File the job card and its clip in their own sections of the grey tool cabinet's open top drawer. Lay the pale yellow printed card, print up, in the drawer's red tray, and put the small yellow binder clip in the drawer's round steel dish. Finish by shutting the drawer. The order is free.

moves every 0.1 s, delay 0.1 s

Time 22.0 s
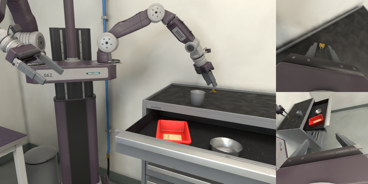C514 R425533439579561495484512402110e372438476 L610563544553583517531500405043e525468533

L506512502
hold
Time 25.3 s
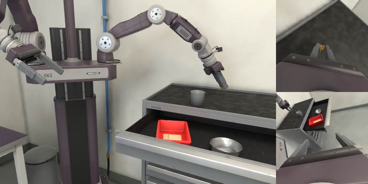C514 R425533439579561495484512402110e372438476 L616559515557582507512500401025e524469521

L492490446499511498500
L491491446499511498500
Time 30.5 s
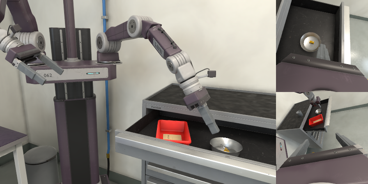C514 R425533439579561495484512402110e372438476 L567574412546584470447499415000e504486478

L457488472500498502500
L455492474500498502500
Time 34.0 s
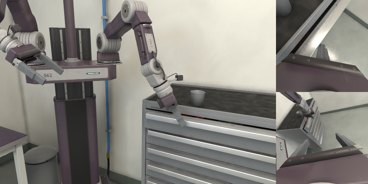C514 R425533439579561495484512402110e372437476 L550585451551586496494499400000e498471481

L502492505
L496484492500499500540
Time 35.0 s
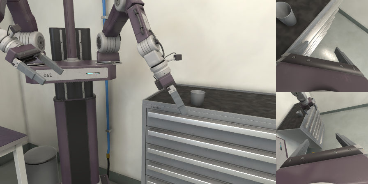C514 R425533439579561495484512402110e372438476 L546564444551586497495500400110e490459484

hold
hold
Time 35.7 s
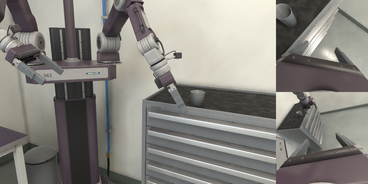C514 R425533439579561495484512402110e372437476 L546563443551586498495500400110e489459484

hold
hold
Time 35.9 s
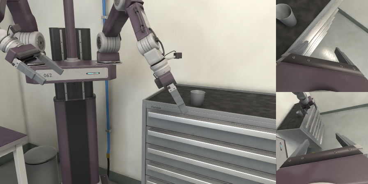C514 R425533439579561495484512402110e372437476 L546563443551586498495500400110e489459484

hold
hold
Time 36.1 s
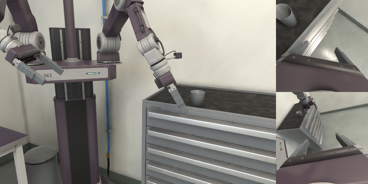C514 R425533439579561495484512402110e372437476 L546563443551586498495500400110e489459484

hold
hold
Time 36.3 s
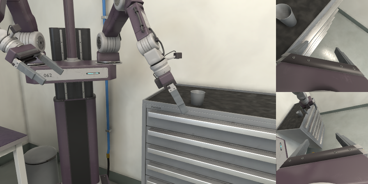C514 R425533439579561495484512402110e372437476 L546563443551586498495500400110e489459484

hold
hold
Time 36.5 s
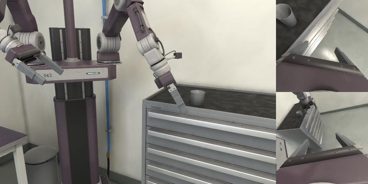C514 R425533439579561495484512402110e372437476 L546563443551586498495500400110e489459484

done
